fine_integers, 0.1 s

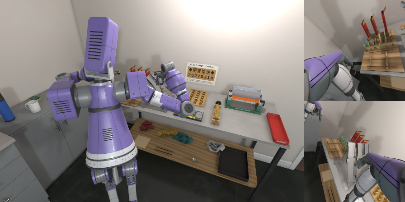R 266 -392 316, 0 0 -100, 100 0 0, 96, tips 15 -12 123, 23 106 124, 6 106 125, -10 40 66. L 483 -43 260, 0 0 -100, -100 0 0, 72, tips 15 12 123, 15 -106 124, 6 -44 74, -10 -40 66. Base. Camera -761 -71 881, 82 -20 -54, -25 -97 -1
26622,-39156,31635,-22194,-22228,-8,9600,1503,-1229,12299,2326,10552,12430,613,10630,12534,-1011,4015,6648,48298,-4297,25957,22204,-22204,-1,7201,1515,1230,12299,1531,-10559,12374,600,-4381,7443,-1006,-3983,6616,0,0,0

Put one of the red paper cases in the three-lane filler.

26588,-39304,31593,-22187,-22223,-8,9600,1492,-1201,12307,2262,10562,12425,543,10631,12533,-1011,3957,6702,48256,-4446,25969,22200,-22216,-5,7195,1508,1200,12308,1540,-10571,12405,594,-4371,7490,-990,-4014,6669,5892,2700,-433
